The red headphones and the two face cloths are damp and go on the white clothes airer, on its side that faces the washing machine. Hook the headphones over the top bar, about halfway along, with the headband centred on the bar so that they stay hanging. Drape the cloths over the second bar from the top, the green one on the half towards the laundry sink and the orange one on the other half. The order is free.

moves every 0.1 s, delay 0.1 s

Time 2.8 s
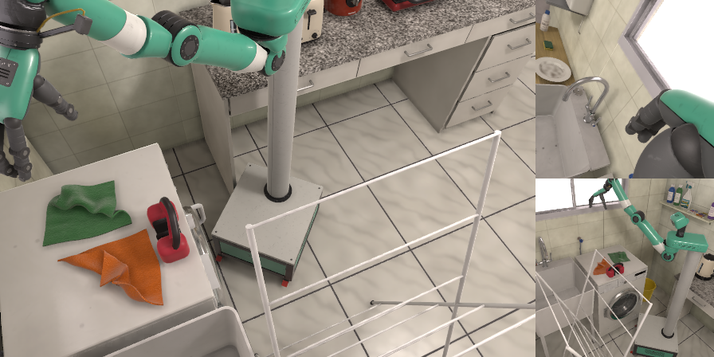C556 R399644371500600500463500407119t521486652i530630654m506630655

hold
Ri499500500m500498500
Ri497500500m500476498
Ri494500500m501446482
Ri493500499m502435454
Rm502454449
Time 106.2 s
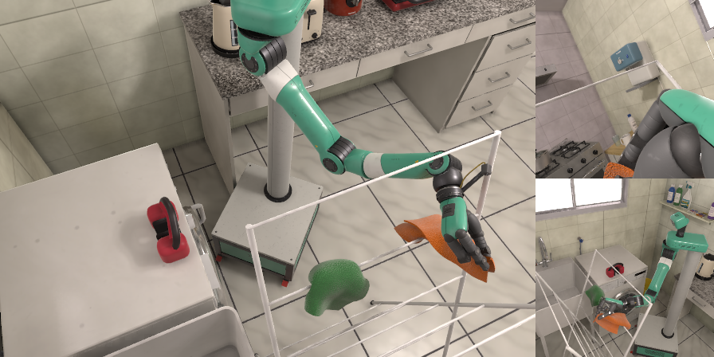C556 R629735347550541424432465436000t526538653i526560654m509556579

R506494487
R503497494
hold
hold
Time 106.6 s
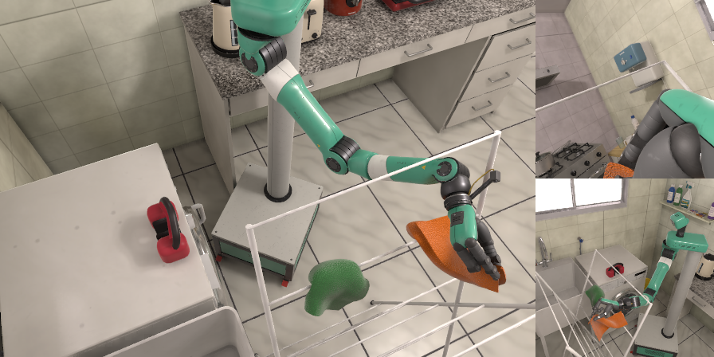C556 R630733343551541424432465436000t526538653i526560654m509556579

R500499500
hold
hold
hold
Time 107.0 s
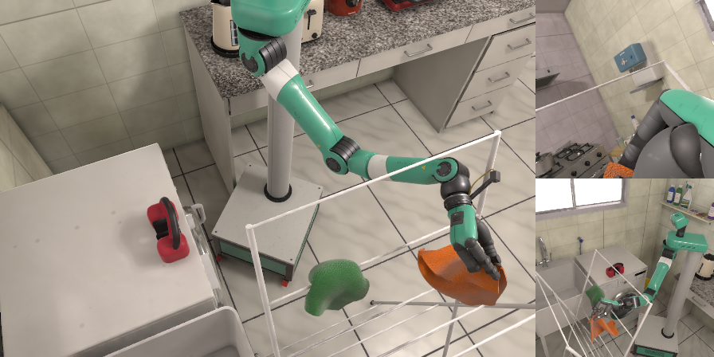C556 R630733343551541424432465436000t526538653i526560654m509556579

hold
hold
hold
hold
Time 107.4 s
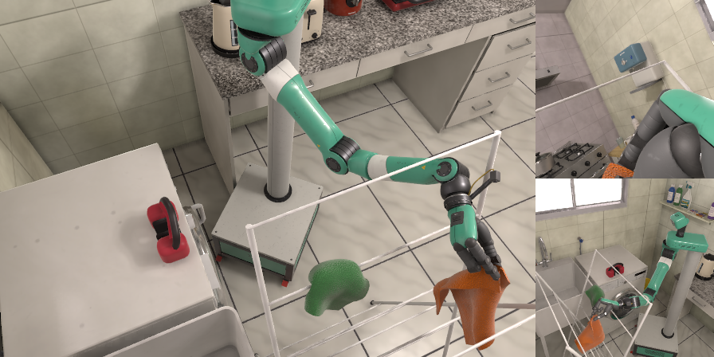C556 R630733343551541424432465436000t526538653i526560654m509556579

hold
hold
hold
hold
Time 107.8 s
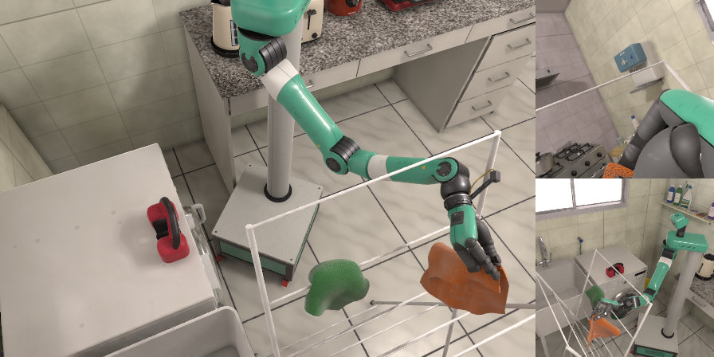C556 R630733343551541424432465436000t526538653i526560654m509556579

hold
hold
hold
hold
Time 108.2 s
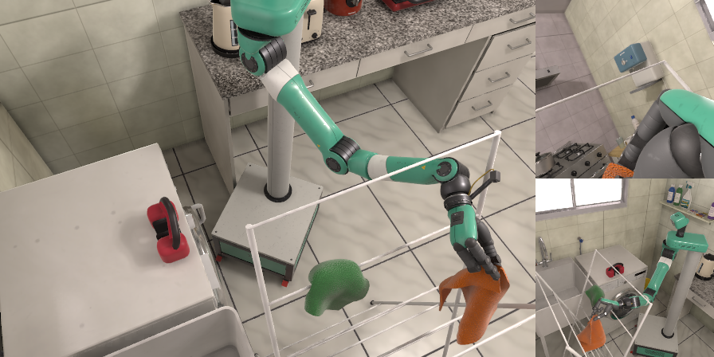C556 R630733343551541424432465436000t526538653i526560654m509556579

hold
hold
hold
hold
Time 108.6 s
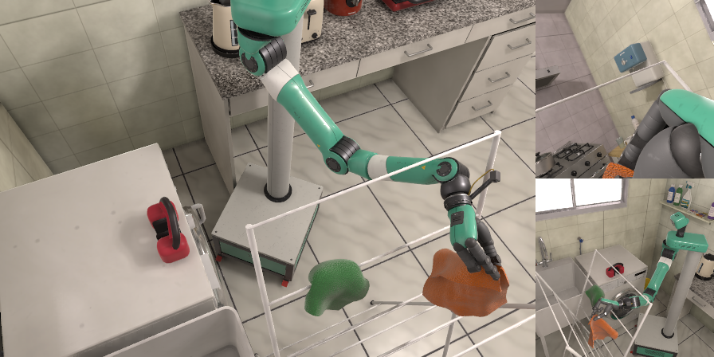C556 R630733343551541424432465436000t526538653i526560654m509556579

hold
hold
hold
hold
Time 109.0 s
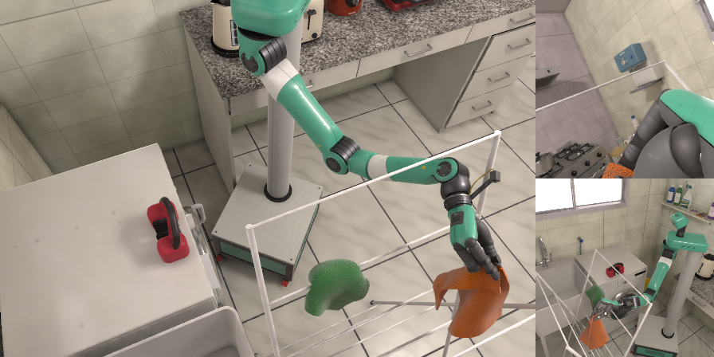C556 R630733343551541424432465436000t526538653i526560654m509556579

hold
hold
hold
hold
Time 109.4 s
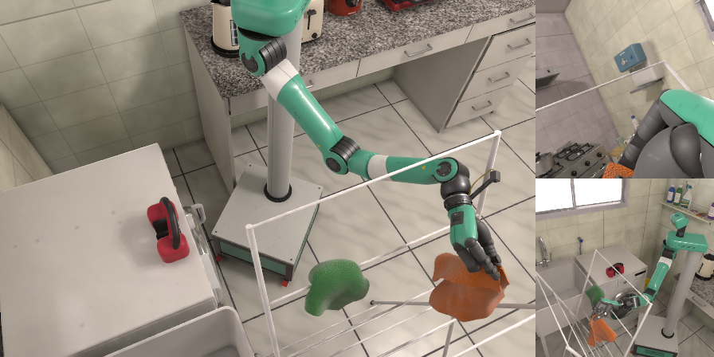C556 R630733343551541424432465436000t526538653i526560654m509556579

hold
hold
hold
hold
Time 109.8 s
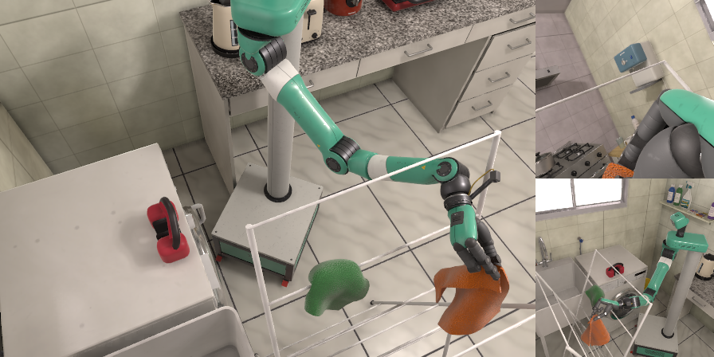C556 R630733343551541424432465436000t526538653i526560654m509556579

hold
hold
hold
hold
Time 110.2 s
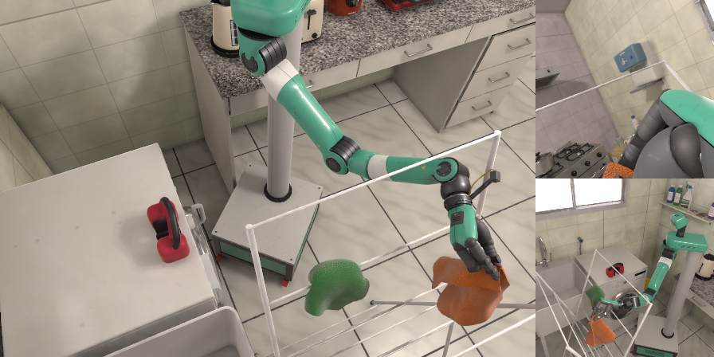C556 R630733343551541424432465436000t526538653i526560654m509556579

hold
hold
hold
hold
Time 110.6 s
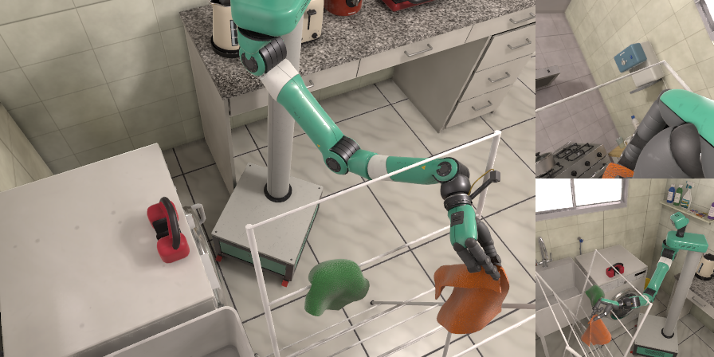C556 R630733343551541424432465436000t526538653i526560654m509556579

hold
hold
hold
hold
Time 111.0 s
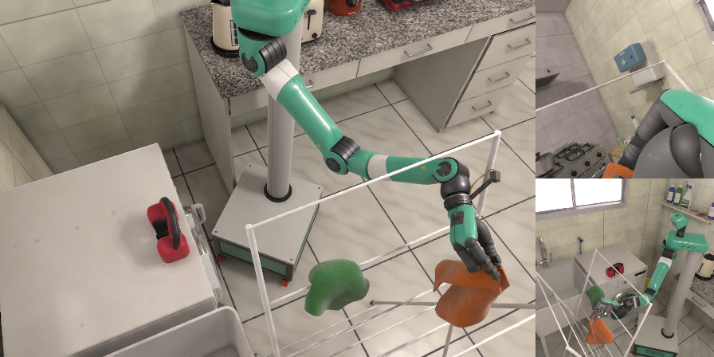C556 R630733343551541424432465436000t526538653i526560654m509556579

hold
hold
hold
hold
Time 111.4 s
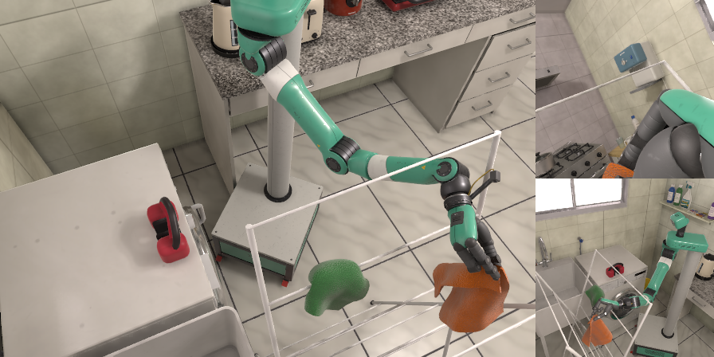C556 R630733343551541424432465436000t526538653i526560654m509556579

hold
hold
hold
hold
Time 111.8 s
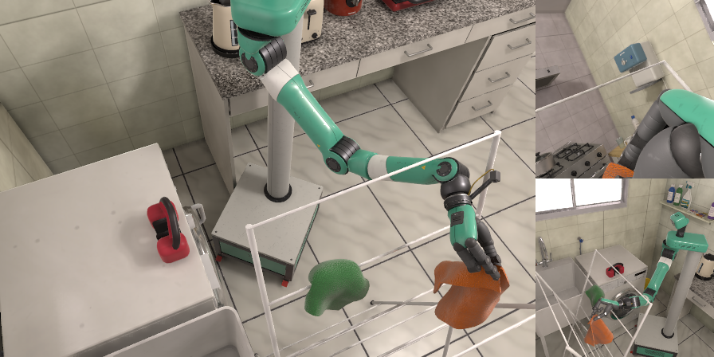C556 R630733343551541424432465436000t526538653i526560654m509556579

hold
hold
hold
hold
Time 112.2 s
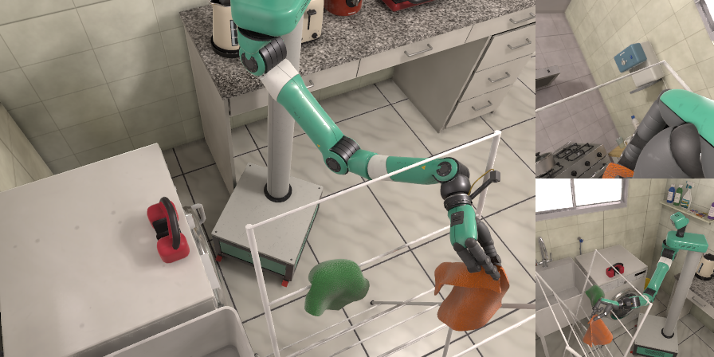C556 R630733343551541424432465436000t526538653i526560654m509556579

hold
hold
hold
hold
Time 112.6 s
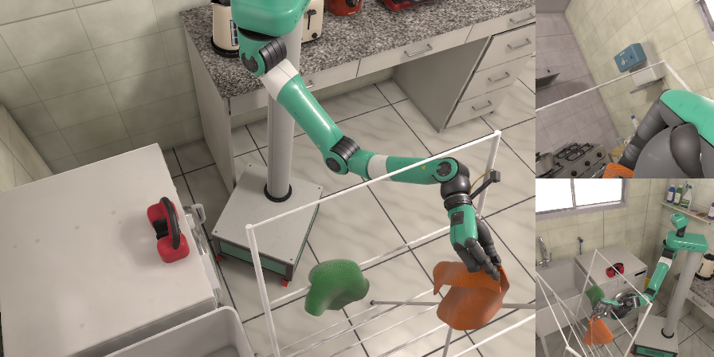C556 R630733343551541424432465436000t526538653i526560654m509556579

hold
hold
hold
hold
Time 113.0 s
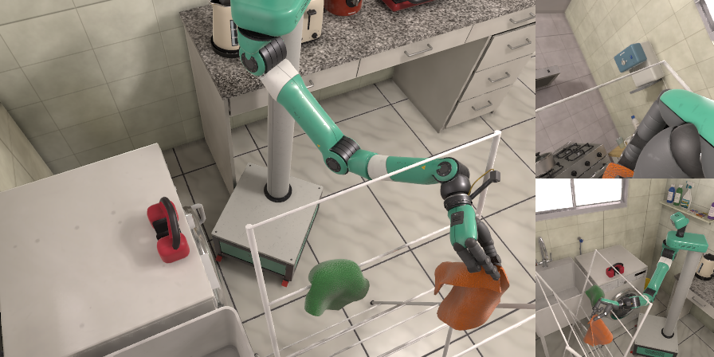C556 R630733343551541424432465436000t526538653i526560654m509556579

hold
hold
hold
hold
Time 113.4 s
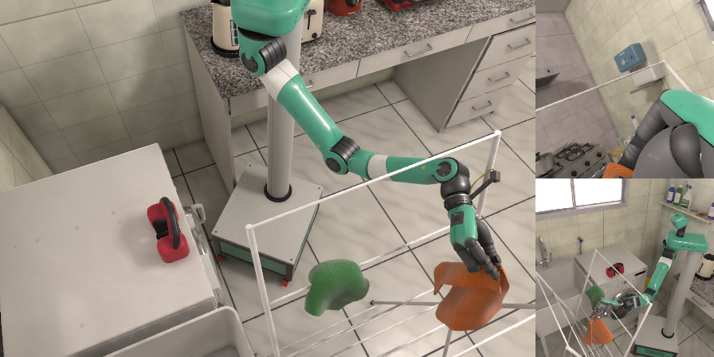C556 R630733343551541424432465436000t526538653i526560654m509556579

hold
hold
hold
hold
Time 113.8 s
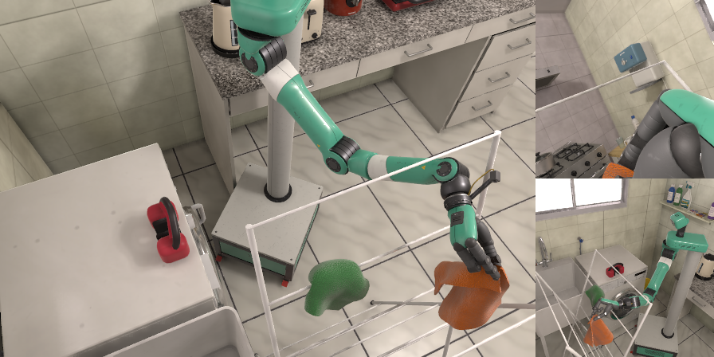C556 R630733343551541424432465436000t526538653i526560654m509556579

hold
hold
hold
hold
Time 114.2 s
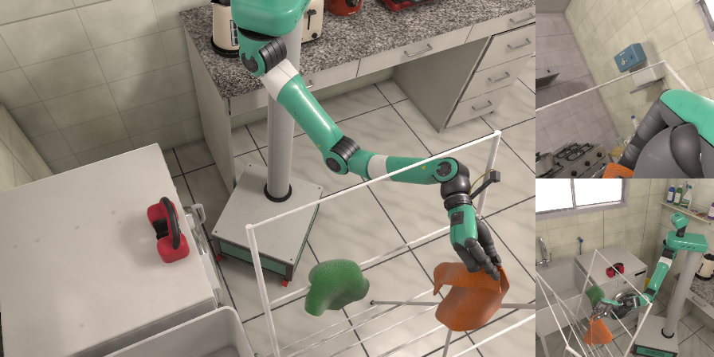C556 R630733343551541424432465436000t526538653i526560654m509556579

hold
hold
hold
hold
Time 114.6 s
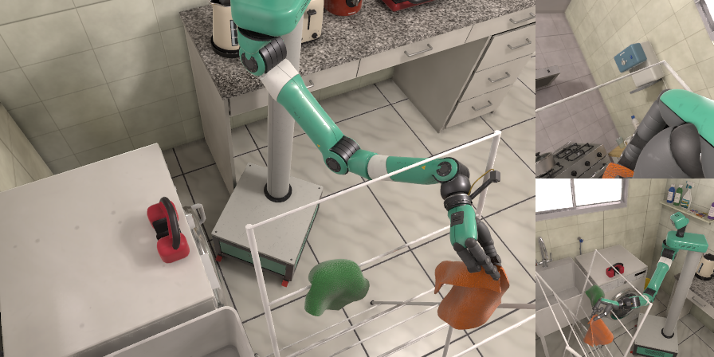C556 R630733343551541424432465436000t526538653i526560654m509556579

hold
hold
hold
hold
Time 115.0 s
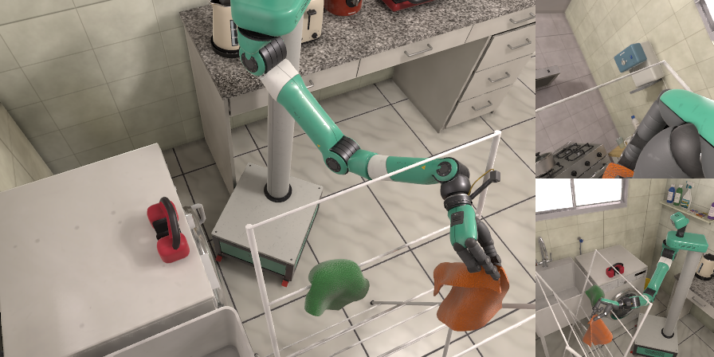C556 R630733343551541424432465436000t526538653i526560654m509556579

hold
hold
hold
hold
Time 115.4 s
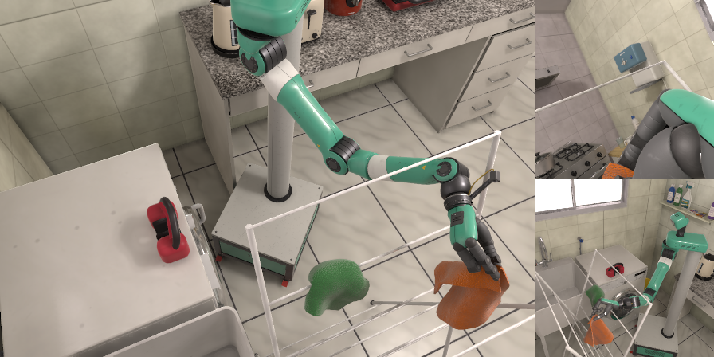C556 R630733343551541424432465436000t526538653i526560654m509556579

hold
hold
hold
hold
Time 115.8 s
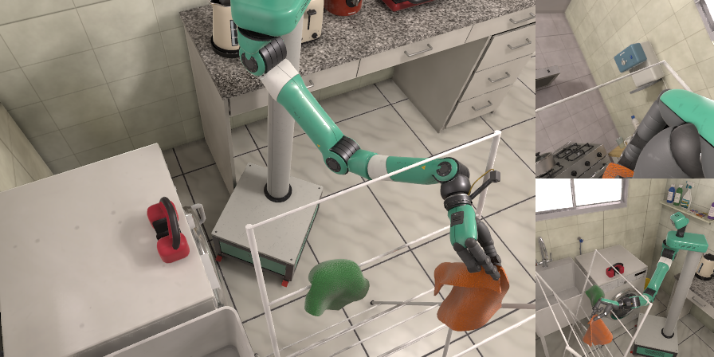C556 R630733343551541424432465436000t526538653i526560654m509556579

hold
hold
hold
hold
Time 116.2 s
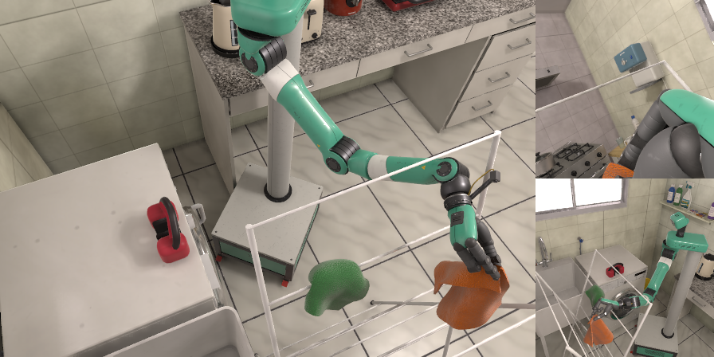C556 R630733343551541424432465436000t526538653i526560654m509556579

hold
hold
hold
hold
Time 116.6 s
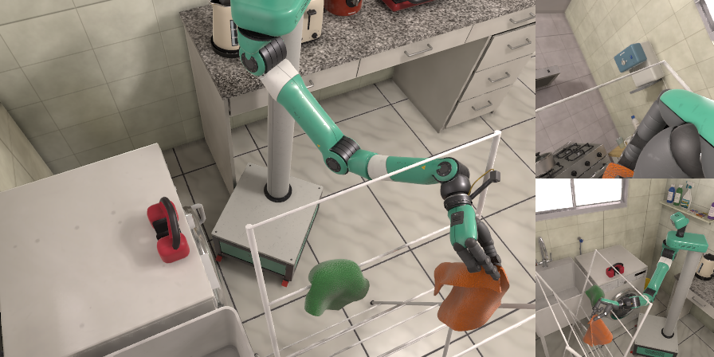C556 R630733343551541424432465436000t526538653i526560654m509556579

hold
hold
hold
hold
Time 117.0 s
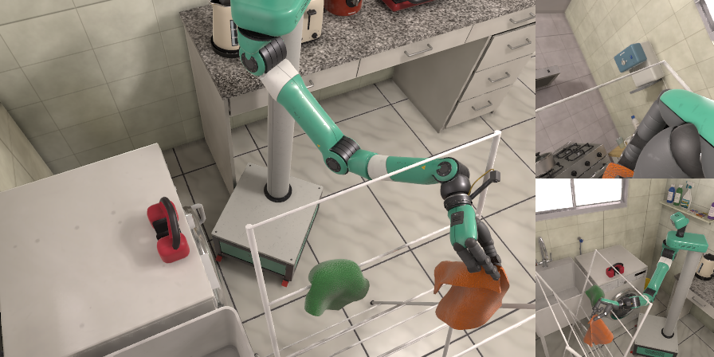C556 R630733343551541424432465436000t526538653i526560654m509556579

hold
hold
hold
R497502505
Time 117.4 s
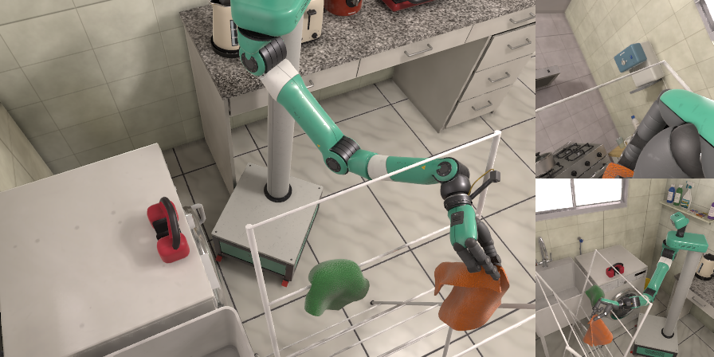C556 R630733343551541424432465436000t526538653i526560654m509556579

R495506511
R491511521501500500500
R487516529
R485518535501501500500
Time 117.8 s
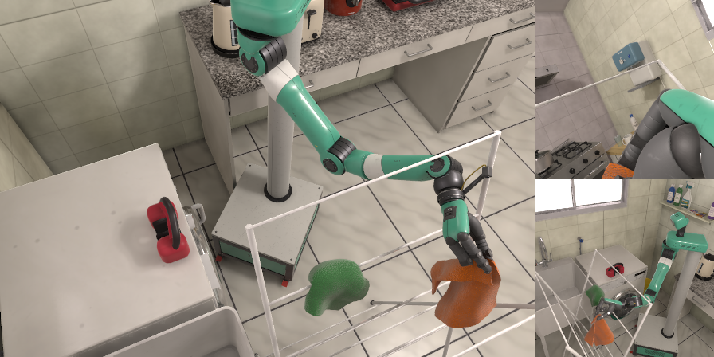C556 R626738352551541424432466435000t526538653i526560654m509556579

R484520538502501500500
R483520539503501500500
R483520539
R484519538502501501500
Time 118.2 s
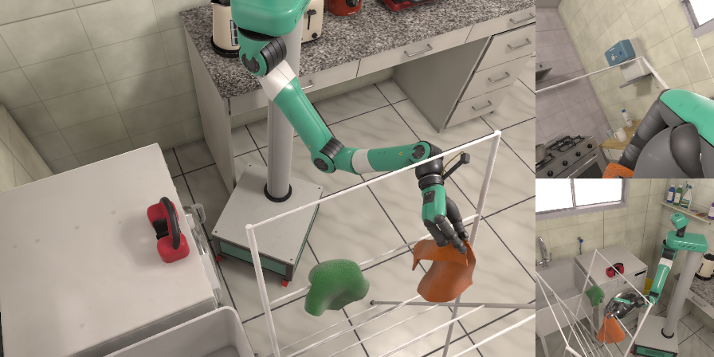C556 R619746369550543425431468435000t526538653i526560654m509556579

R484517536503501500500
R484515535503500500500
R485514534503500500500
R486514533504501500500
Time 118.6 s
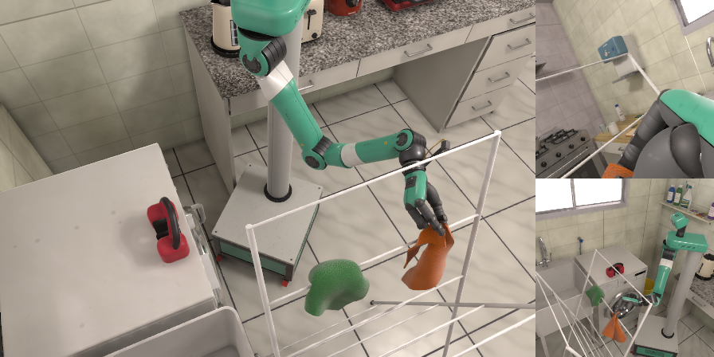C556 R612753385550546427431470434000t526538653i526560654m509556579

R487515532504501500500
R488520527505500500500
R491527521505500500500
R494533512505500500500
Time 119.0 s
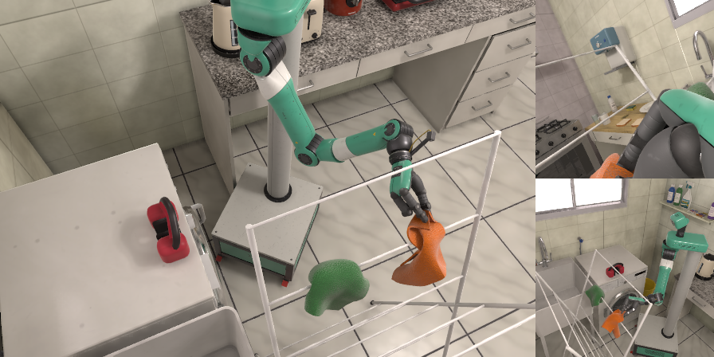C556 R607763397550550429430475433000t526538653i526560654m509556579

R497535505505500500500
R500533500505500500500
R501529498504500500500
R502526496504500500500
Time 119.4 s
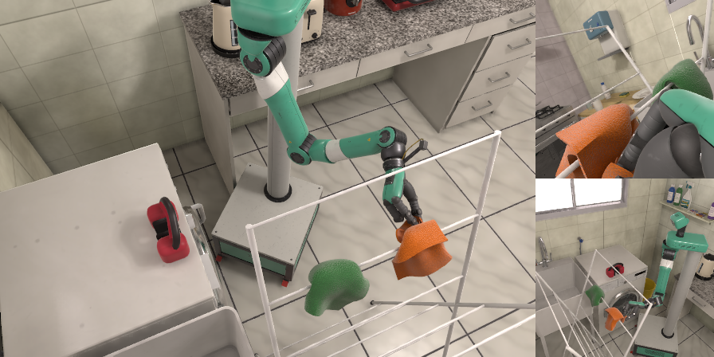C556 R607777398550554433430480431000t525538653i526560654m509556579

R503524494504500500500
R502519494503500500500
R501514495502500500500
R501507497
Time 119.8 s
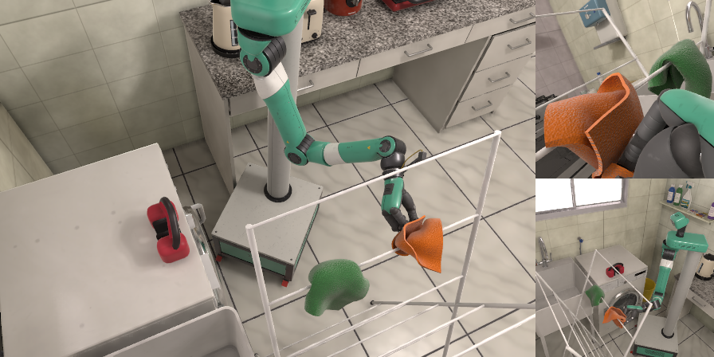C556 R608786396550557435430483431000t525538653i526560654m509556579

hold
hold
hold
hold
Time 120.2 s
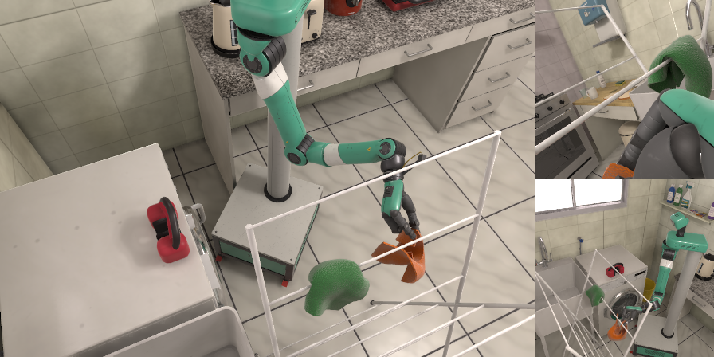C556 R608787396550557435430483430000t525538653i526560654m509556579

hold
hold
hold
hold
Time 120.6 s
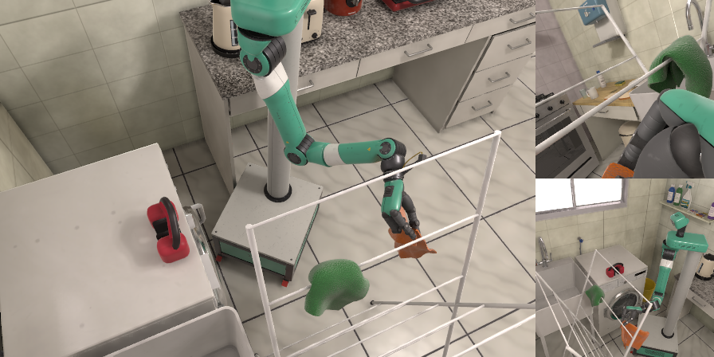C556 R608787396550557435430483430000t525538653i526560654m509556579

hold
hold
hold
hold
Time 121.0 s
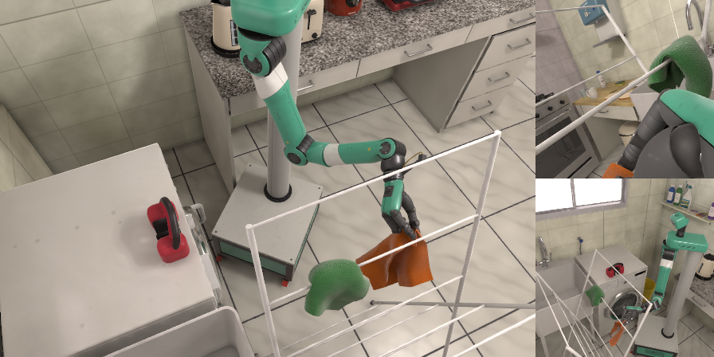C556 R608787396550557435430483430000t525538653i526560654m509556579

hold
hold
hold
hold
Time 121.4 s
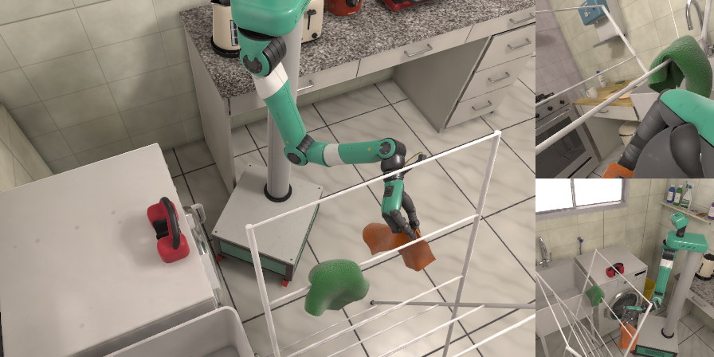C556 R608787396550557435430483430000t525538653i526560654m509556579

hold
hold
hold
hold
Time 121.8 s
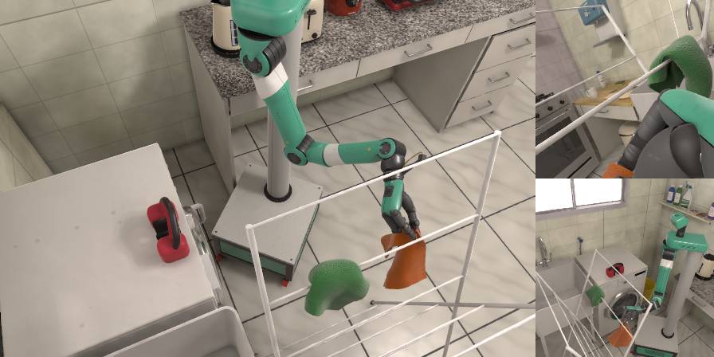C556 R608787396550557435430483430000t525538653i526560654m509556579

hold
hold
hold
hold
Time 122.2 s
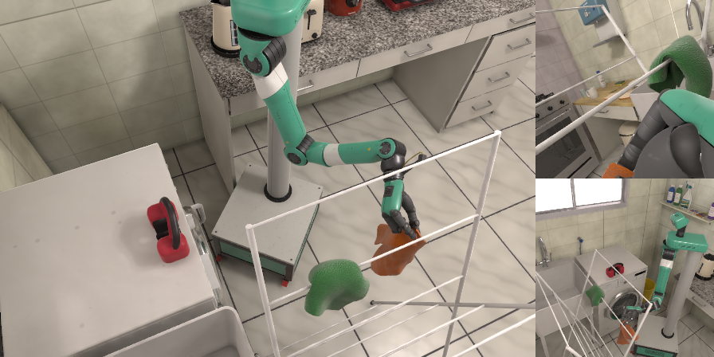C556 R608787396550557435430483430000t525538653i526560654m509556579

hold
hold
hold
hold
